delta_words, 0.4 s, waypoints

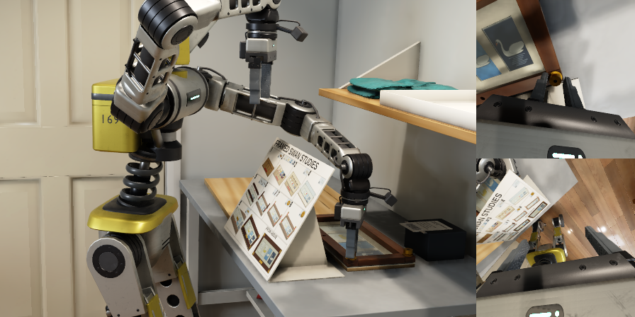R 52 166 1490, 0 100 0, -22 0 -98, 110. L 290 551 1613, 0 100 0, -30 0 -95, 31. Base. Camera 600, 1 20 98, 100 -3 0

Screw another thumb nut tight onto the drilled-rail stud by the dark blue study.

L right 0 ccw 51 B500500500
